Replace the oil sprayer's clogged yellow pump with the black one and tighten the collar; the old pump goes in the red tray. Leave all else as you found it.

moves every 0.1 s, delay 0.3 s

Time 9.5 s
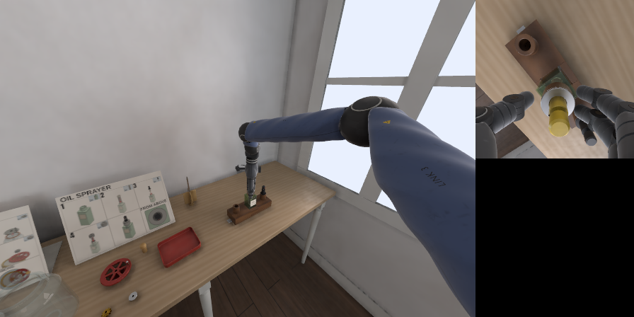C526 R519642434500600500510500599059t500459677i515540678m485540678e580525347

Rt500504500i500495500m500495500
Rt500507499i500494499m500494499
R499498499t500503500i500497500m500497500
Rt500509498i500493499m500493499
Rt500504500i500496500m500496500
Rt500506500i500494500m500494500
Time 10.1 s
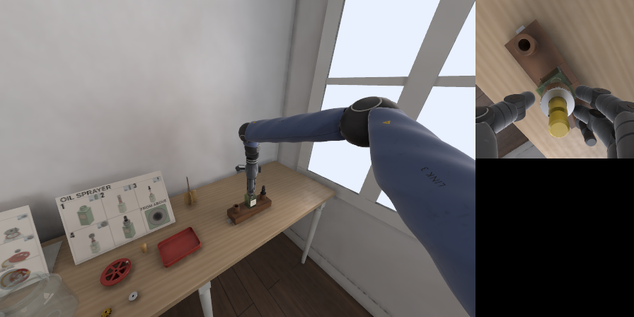C526 R519642434500600500510500599053t500461677i515537678m485537678e580525347

Rt500505499i500496499m500496499
Rt500514496i500489497m500489497
R499499499t500522491i500482494m500482494
Rt500524491i500481494m500481494
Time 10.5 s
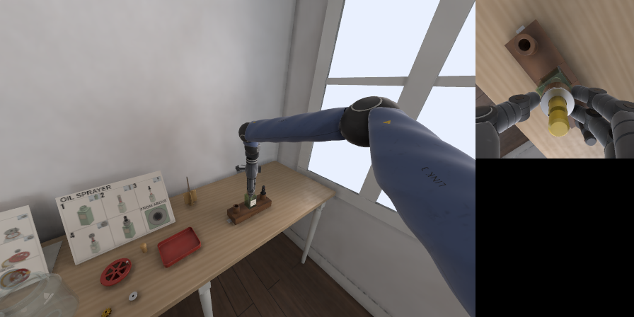C526 R519641434500600500510500599041t500469676i515532678m485532678e580525347

R499498499500498500500t500525491i500479494m500479494
R499498499500487500500t500524491i500479494
R499498499500472500500e491491499
R500498499500458500500
R500498499499449500500e485483497
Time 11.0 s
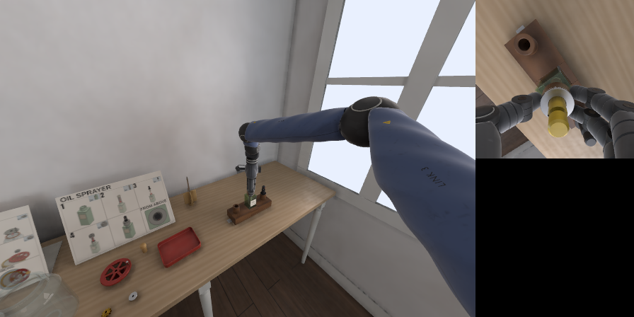C526 R519642434500600500509500600035t500472675i515530677m485529677e580525347

R500498499499444500500
R499498500500442500500e481481496
R500498500500444500500
R500498500500444499500
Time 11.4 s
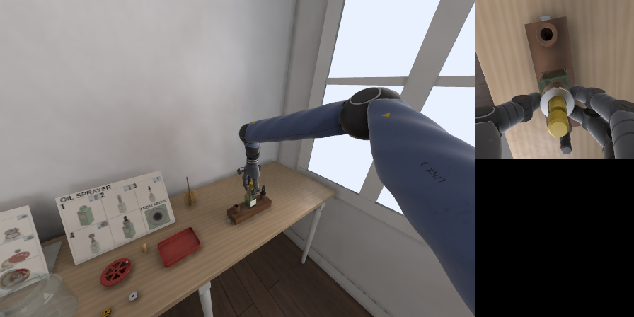C526 R520642434500600500456500590035t500472675i515530677m485529677e577518346

R499498500500443500500e477483495
R499498500500444500500
R499498500500444500500
R499498500500444500500e476488496
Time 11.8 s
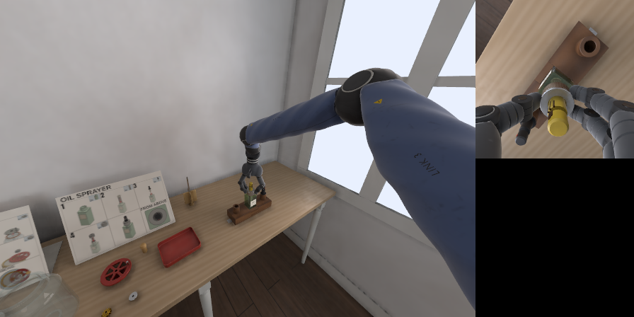C526 R520641435500600500404500528035t500472675i515530677m485529677e571509343

R499498500500447499500
R499498499500450499500
R498498499500451500500e490499499
R499498499500451500500e498503501
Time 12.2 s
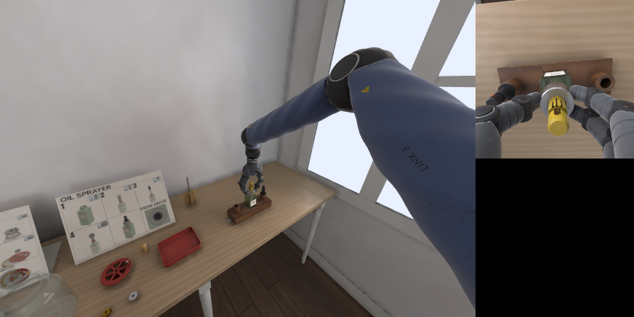C526 R520641435499600500414499448035t500472675i515530677m485529677e561501340

R499499500500451500500e500505502
R499498499500451500500e499504502
R498498499500452500500e499504502
R498498499500451500500e499505502
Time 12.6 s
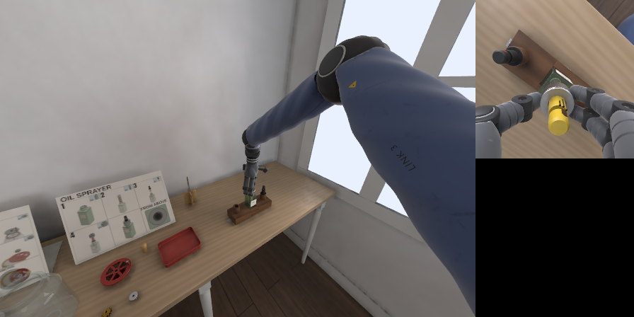C526 R520641435500600500471500404035t500472675i515530677m485529677e556498339

R498498499500451500500e499505502
R499498498500451500500e499504502
R499498498500451500500e499504502
R499498498500452500500e499504502
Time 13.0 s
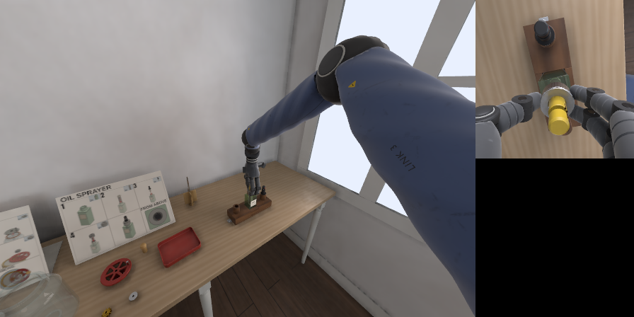C526 R519641435500600500541500409035t500472675i515530677m485529677e556498339

R499498498500451500500e499504502
R500498498500451500500e500504502
R500498498500451500500e500504502
R500498498500453500500e500504502
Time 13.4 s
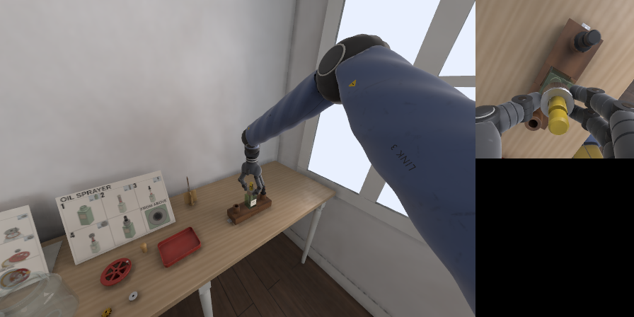C526 R519641435500600500591500458035t500472675i515530677m485529677e556498338

R499498498500459500500e500505503
R499499499500468500500t500519493i500483495m500484495e500505503
R499499499500482500500t500507498i500493499m500494499
R500498499500493500500t500499500i500501500m500501500
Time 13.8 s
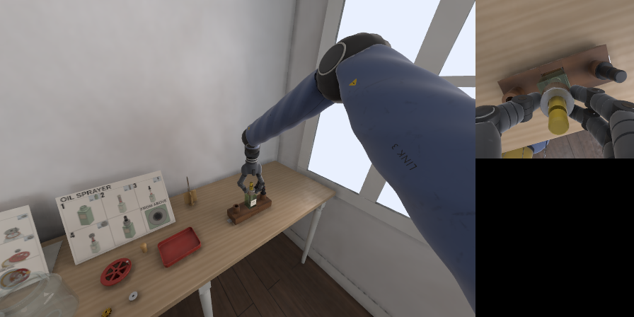C526 R519641434500600500596500528035t500472675i515530677m485529677e556497338

Rt500498500i500502500m500502500
R499499499t500498500i500503500m500503500
Rt500497500i500504500m500504500
Rt500494500i500505500m500505500
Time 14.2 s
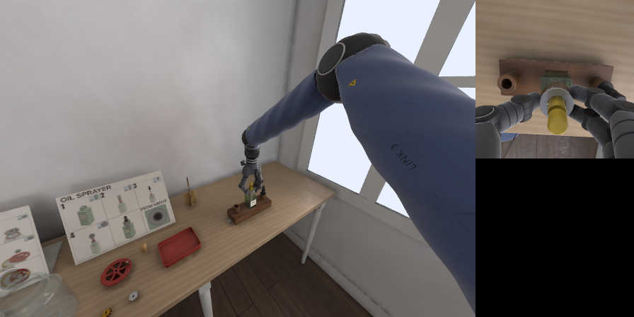C526 R519641434500600500583500556037t500470675i515530678m485529678e556497338

Rt500494500
Rt500495501m500503500
Rt500498501
R499499499500501500500
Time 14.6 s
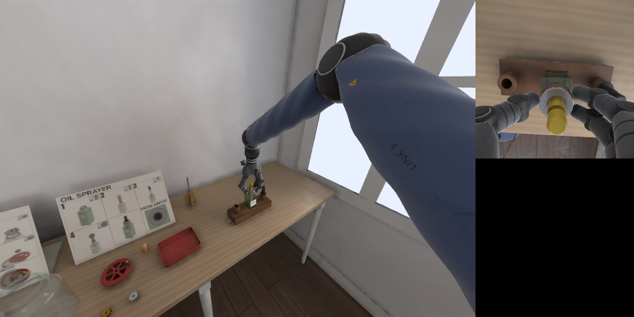C526 R519641434500600500583500556047t500465676i515535678m485535678e556497338

R499499499501513500500e515514507
R499499500501527500500e529526512
R500499500500542500500
R500499500499552500500
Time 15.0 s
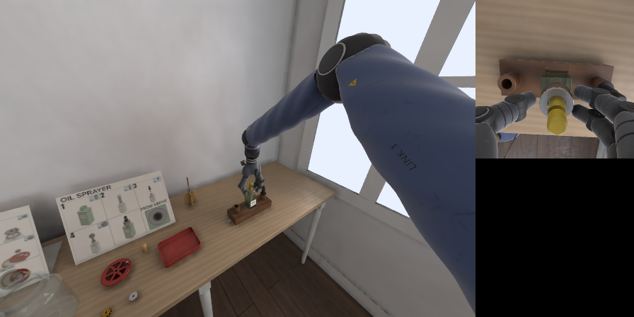C526 R519641434500600500584500554052t500462676i515536678m485536678e556497338

R499499499500557499500
R499498500500558499500
R499499500500558500500
R499500500500557500500
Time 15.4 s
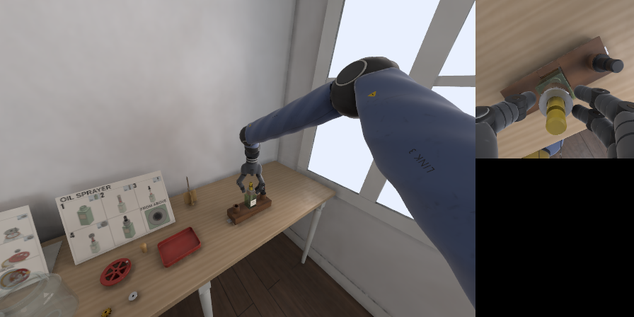C526 R519641435499600500600501492052t500462677i515537678m485536678e567506342

R500499500500556500500
R500499499500556499500
R500499499500550499500e504520506
R499499499500545500500
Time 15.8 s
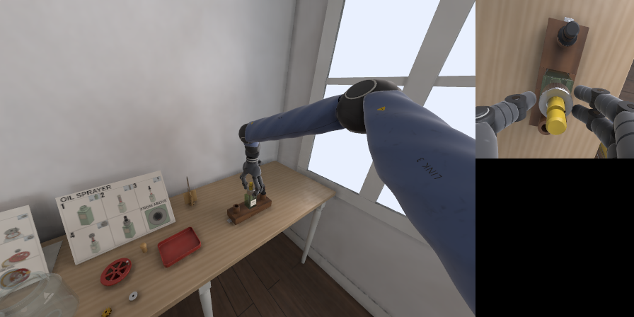C526 R519641435499600500559501419052t500462677i515537678m485536678e575515345

R499498499500542500500e503516504
R500500499500546500500
R500499499500550500500
R500499499500552500500
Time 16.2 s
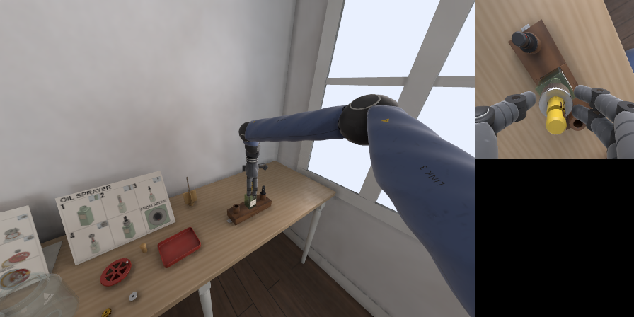C526 R519641435499600500491500400052t500462677i515537678m485536678e579523347

R499500498500552500500e501520505
R499500498500552499500
R499499498500551499500
R499498498500548500500e500511502
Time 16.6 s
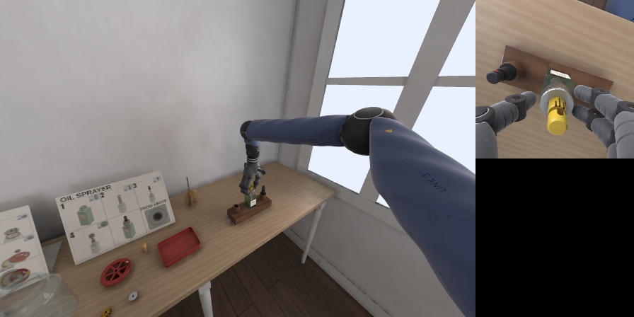C526 R520641435499600500427500432052t500462677i515537678m485536678e583531348

R499499498500539500500e495496500
R499498499500527500500t500507500i500494500m500494500e492485498
R498498499500514500500t500512500i500489500m500489500
Rt500507500i500493500m500493500
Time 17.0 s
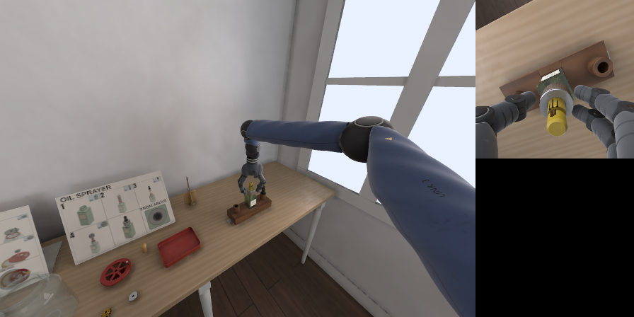C526 R520641434500600500400500497052t500462677i515537678m485536678e585537349

Rt500506499i500496500m500496500
R500500499t500514495i500491497m500490497
Rt500524490i500483494m500482494
Rt500526489i500480493m500479493
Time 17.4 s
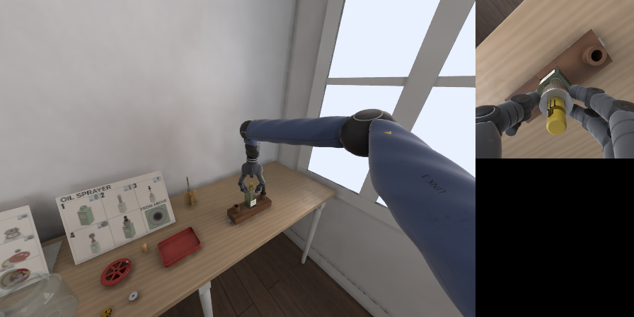C526 R520641435500600500401500515039t500469677i515530678m485531678e583532349

Rt500526489i500479493m500478493
Rt500526490
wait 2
R499499499500486500500t500523491i500481494m500480494e489486499
R499499499500470500500t500519494i500484496m500483496
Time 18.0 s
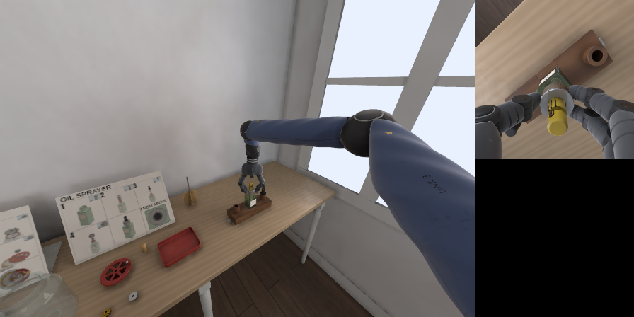C526 R520641434500600500401500515035t500472675i515529677m485530677e584532348

R498498500500458499500t500517495i500486497m500485497e485480497
R498499500500452499500t500514496i500488497m500488497
R499499500500452500500t500513496i500489497e489490499
R499499500500454500500t500513496i500490497m500489497
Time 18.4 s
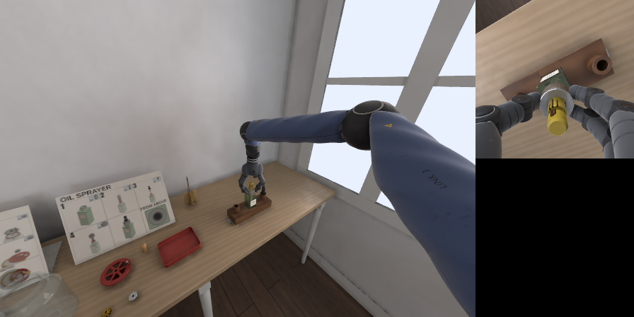C526 R520641435499600500401500487035t500471676i515529677m485530677e582527348

R499499500500457500500t500512497i500491498
R498499499500453499500m500490498
R498499499500448500500t500511497
R498499499500444500500
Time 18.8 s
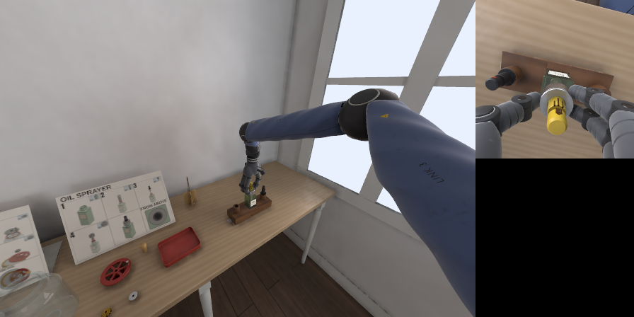C526 R520640435500600500432500427036t500471676i515529678m485530678e578520346

R498499499500443500500i500492498m500491498e480482495
R498499499500442500500
R498499498500442500500
R498499498500442500500
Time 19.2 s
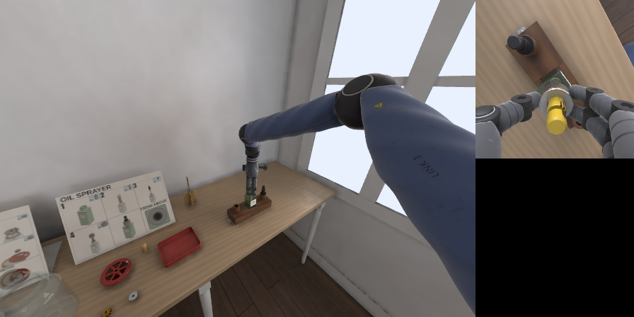C526 R519640435500600500502500400036t500470676i515529678m485529678e573513344

R498499498500442500500
R498499498500445500500
R499499497500448500500
R499499497500450500500e485493497
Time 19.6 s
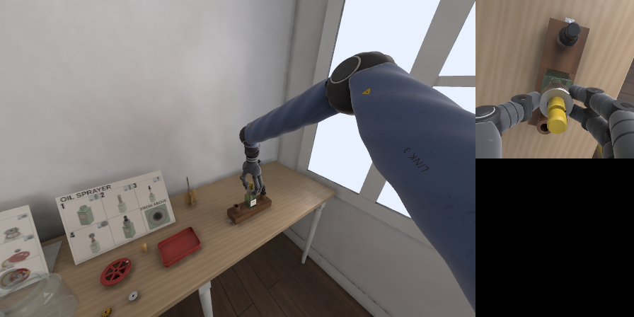C526 R519640435500600500577500436036t500470676i515529678m485529678e564504341

R499499498500451500500e494499500
R499499498500453500500e500504502
R500500498500461500500e506508504
R500499498500471500500t500507498i500495499m500494498e509510505
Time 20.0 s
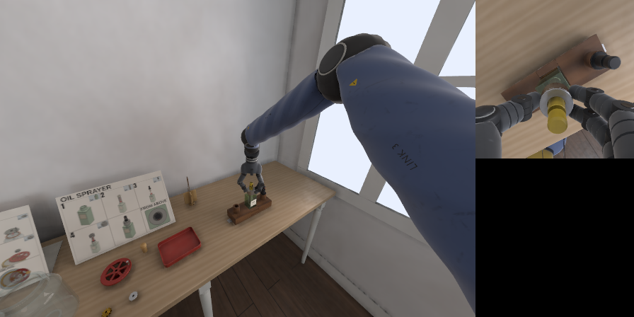C526 R519640435500600500600500507036t500470676i515529678m485529678e556498338

R500499498500485500500t500502500i500499500m500499500
Rt500499500i500501500m500501500
Rt500498500i500502500m500502500
Rt500497500i500503500m500504500
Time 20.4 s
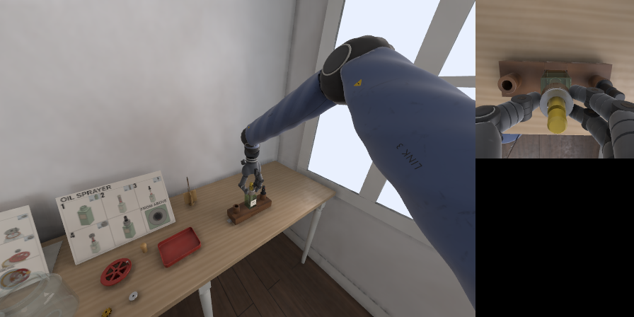C526 R519640434500600500584500555037t500470676i515529678m485530678e558498339

Rt500494500i500505500m500505500
Rt500494500i500507500m500505500
Ri500505500
Ri500502500
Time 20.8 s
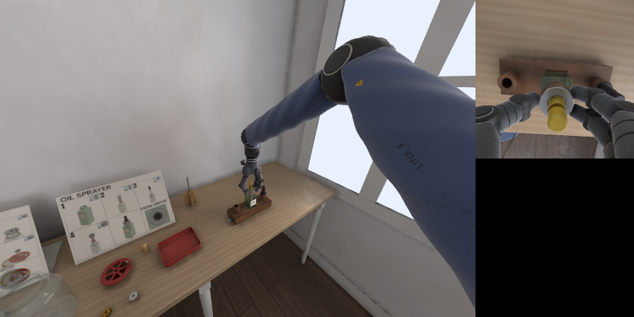C526 R519640434500600500583500556042t500467677i515532678m485533678e558498339

Rt500499500
R499499500500504500500
R498499500500517500500e517520509
R498499500500532500500e529530513
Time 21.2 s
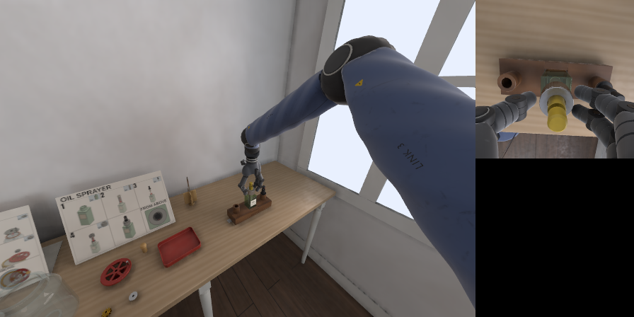C526 R519640434500600500583500556052t500462677i515537678m485537678e558498339

R500500500500546500500
R500500500500555500500
R499499500500558500500
R498498499500557500500
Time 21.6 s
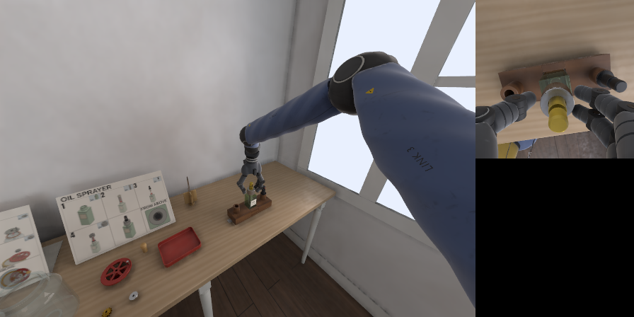C526 R519640435500600500596500527053t500462677i515537678m485537678e565504341

R499499500500556499500
R499500500500555499500
R499500500500549500500
R500499499500543500500e504515504
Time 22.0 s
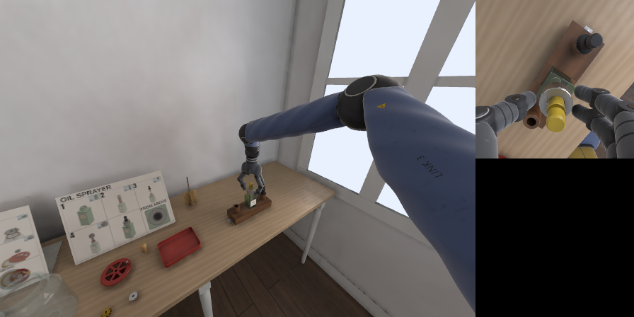C526 R519640435499600500584501446053t500462677i515537678m485537678e574514344

R500499498500543500500
R499498499500547499500
R500499499500551499500
R500500499500552500500
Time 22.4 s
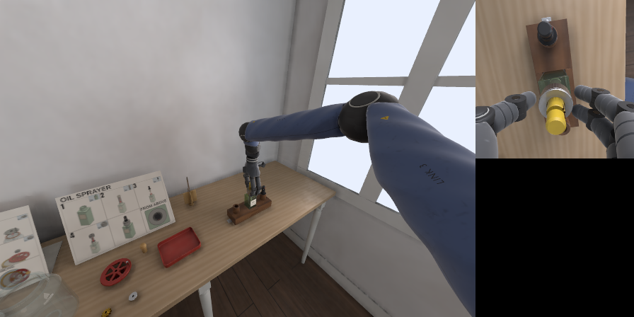C526 R519640435499600500529500404053t500462677i515537678m485537678e578522346

R500499499500552500500e504520504
R500499499500553500500
R499499498500553500500
R499500498500552500500
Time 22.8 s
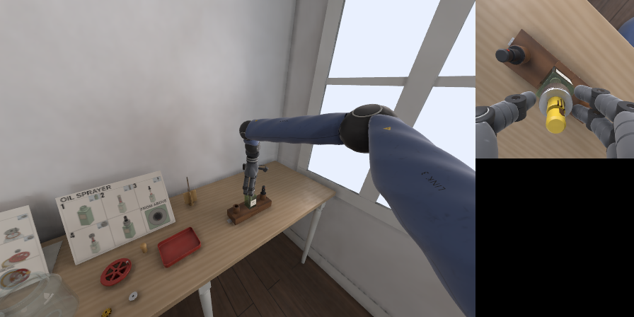C526 R520640435500600500456500410053t500462677i515537678m485537678e582529348

R499499498500551500500e500516503
R499499498500546500500e497506502
R499499498500538500500e494493500
R499499498500526500500t500508500i500492500m500492500e492486499
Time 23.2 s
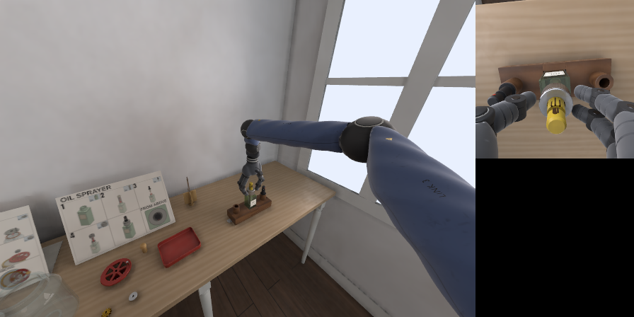C526 R520641435499600500406499466053t500462677i515537678m485537678e585537349

R499498499500513499500t500502500i500499500m500499500
Rt500505499i500496499m500496499
Rt500505500i500495500m500495500
Rt500505500i500495500m500495500
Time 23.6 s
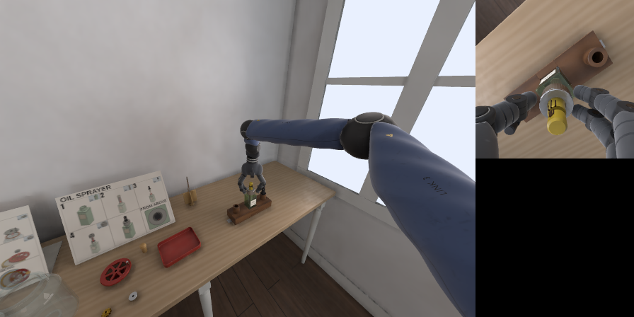C526 R520640434500600500401500514046t500465677i515534678m485534678e584534349

hold
Rt500501500i500499500m500499500
Rt500505499i500496499m500496499
Rt500510497i500492498m500492498
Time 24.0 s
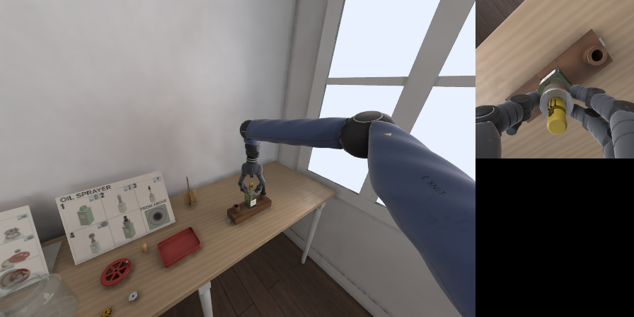C526 R520640435500600500401500515039t500469677i515531678m485531678e584533349

Rt500512496i500491497m500491497
R499499499500493500500t500512496i500490497m500490497e496498500
R499499499500480500500i500490498e493490499
R499498499500467500500t500511497m500490498
R499498500500455500500
R499498500500449500500e488485498
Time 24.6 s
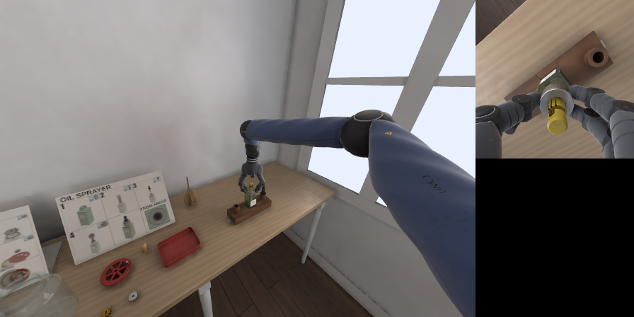C526 R520640434500600500400500508036t500471676i515530678m485530678e583532348

R498499500500448500500
R498498500500447500500
R498499499500446500500
R498499499500445500500e482481497
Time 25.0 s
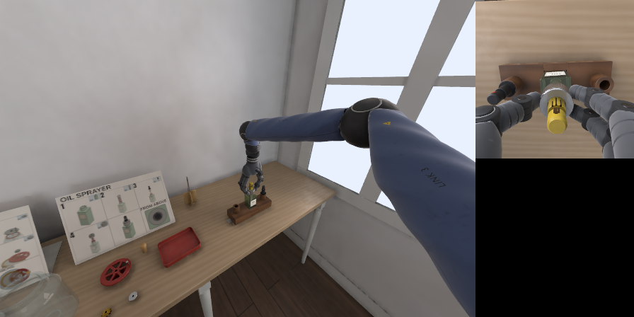C526 R520640435500600500416500445036t500471676i515529678m485530678e581525347

R498499499500443500500
R498498499500442500500
R498498498500442500500
R498499498500442500500
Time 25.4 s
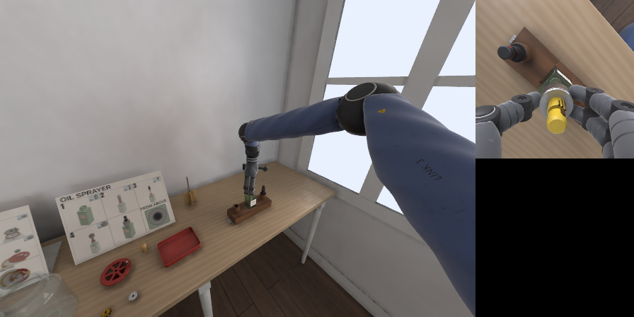C526 R519640435500600500481499402036t500471676i515529678m485529678e575517345

R498499498500442500500
R498499498500442500500e477482493
R499499498500442500500
R499498497500442500500
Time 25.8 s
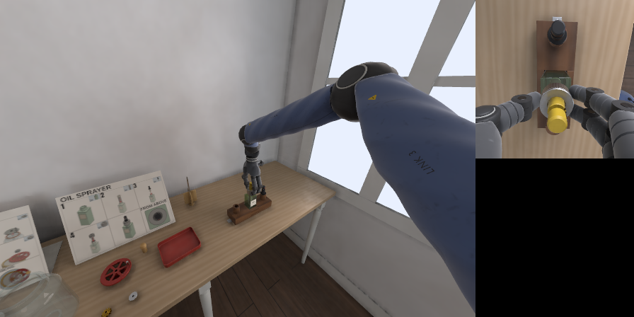C526 R519640435500600500561500421036t500471676i515529678m485529678e568508343

R499499498500446500500
R500499498500449500500e489496498
R500498498500456501500e500502501
R500499498500464501500e509508504
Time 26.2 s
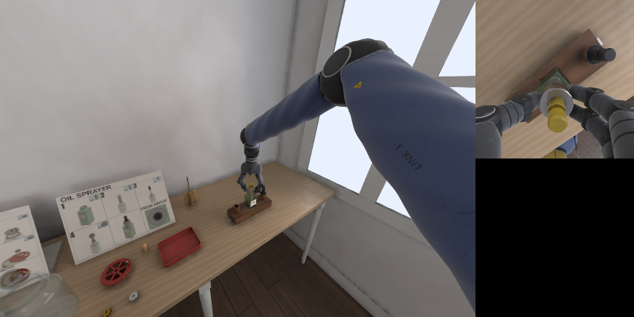C526 R519640435500600500600500494036t500471676i515529678m485529678e558499339

R500496498500475500500e510509505
R500492499e508506503
R499490499500497500500e504504502
Re501505502
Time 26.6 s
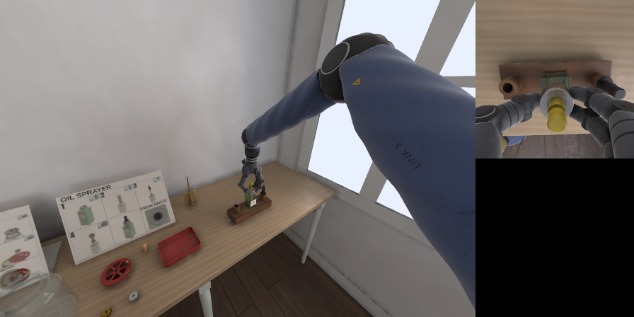C526 R519640434500600500586500551036t500471676i515529678m485529678e557497338

hold
hold
hold
R499491499e503503502
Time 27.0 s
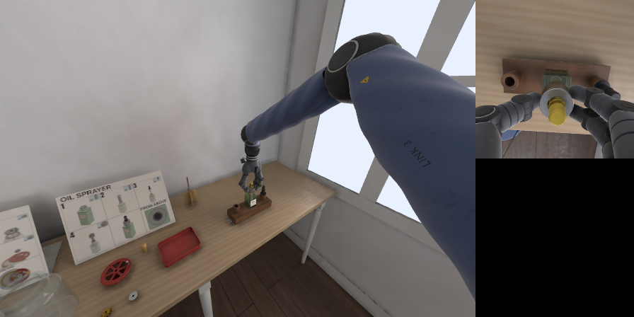C526 R519637434500600500583500556036t500471676i515529678m485530678e560497338

R498482499e508502501
R499469499e513501500
R503461496500501499500e517499499
R516461489500503499500e525490493
R531469481499505500500e533483487
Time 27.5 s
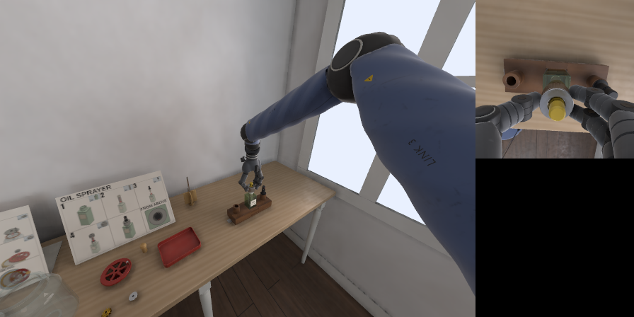C526 R519634434499600500583500556036t500471676i515529678m485530678e562497338

R544487474499507500500
R548507472499508500500
R541529476499508500500e545516499
R529544482499507500500e542535509
